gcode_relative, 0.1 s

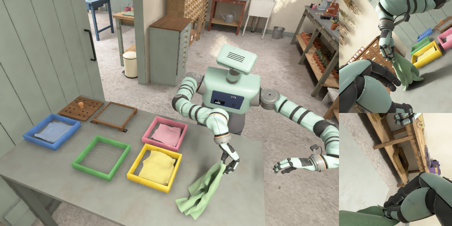R 711 44 204, 43 -13 -89, 27 96 0, 0, tips 12 32 105, 19 40 105, 4 40 106. L 619 261 189, 5 -45 -89, -39 81 -44, 34, tips 12 -16 105, 18 -63 105, 4 -63 106. Base. Camera 1223 -42 858, -74 -22 -63, -32 95 4

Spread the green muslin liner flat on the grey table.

T1 G91 G1 X-6.5 Y4.9 Z10.3 A0.2 B0.9 C0.4 S0.4
T2 G91 G1 X-5.0 Y3.9 Z2.8 A-1.1 B-0.2 C-1.0 S34.1
